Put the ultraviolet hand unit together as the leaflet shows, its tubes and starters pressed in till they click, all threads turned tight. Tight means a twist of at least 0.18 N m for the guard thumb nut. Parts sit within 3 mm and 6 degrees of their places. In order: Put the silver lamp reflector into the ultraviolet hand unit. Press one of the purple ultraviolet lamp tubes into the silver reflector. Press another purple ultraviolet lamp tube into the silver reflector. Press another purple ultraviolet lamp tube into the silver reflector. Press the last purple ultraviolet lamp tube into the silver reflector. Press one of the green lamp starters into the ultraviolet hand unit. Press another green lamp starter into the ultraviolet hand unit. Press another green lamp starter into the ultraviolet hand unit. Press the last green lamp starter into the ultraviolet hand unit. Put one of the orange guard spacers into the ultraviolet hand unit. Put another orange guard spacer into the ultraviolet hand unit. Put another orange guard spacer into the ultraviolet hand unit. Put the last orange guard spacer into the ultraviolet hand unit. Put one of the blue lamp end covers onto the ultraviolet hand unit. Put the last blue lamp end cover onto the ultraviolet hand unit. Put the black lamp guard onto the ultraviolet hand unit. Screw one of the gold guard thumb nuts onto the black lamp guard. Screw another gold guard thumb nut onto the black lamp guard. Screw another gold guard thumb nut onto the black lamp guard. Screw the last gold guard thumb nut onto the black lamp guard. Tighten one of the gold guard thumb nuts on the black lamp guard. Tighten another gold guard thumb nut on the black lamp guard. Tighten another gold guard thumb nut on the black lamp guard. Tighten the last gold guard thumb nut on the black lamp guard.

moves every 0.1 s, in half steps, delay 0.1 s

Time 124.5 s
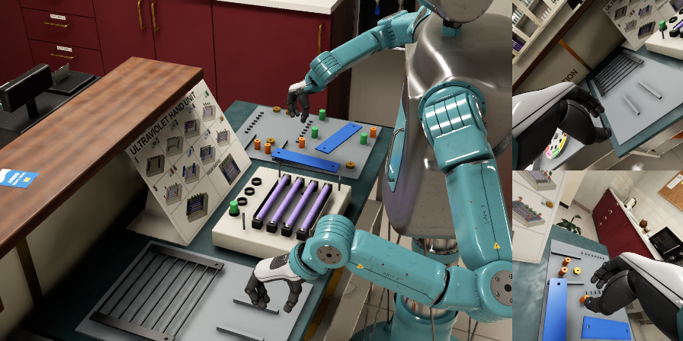C534 R532727663499600500454500589028t515525624i524569625m507568625e603667682 L505715457500600500594500465030t515476624i523431625m507430625e594686432

R559520606500524500500
R547542587500518500500
R532568557500512500500
R516582526
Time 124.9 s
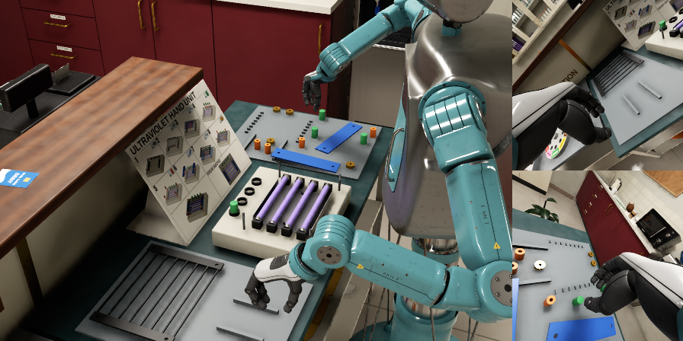C534 R543732685500600500469500595028t515525624i524569625m507568625e614653686 L505715457500600500594500465030t515476624i523431625m507430625e594686432

R506582508
R501560502
R500530500
R500508500
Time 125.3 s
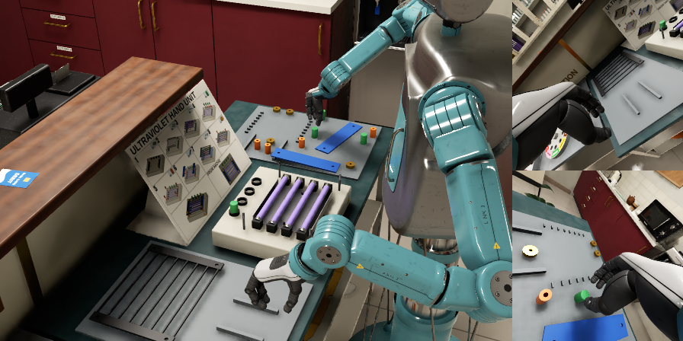C534 R546747689500600499471501596028t515525624i524569625m507568625e613661684 L505715457500600500594500465030t515476624i523431625m507430625e594686432

hold
hold
hold
R499514498502502500500
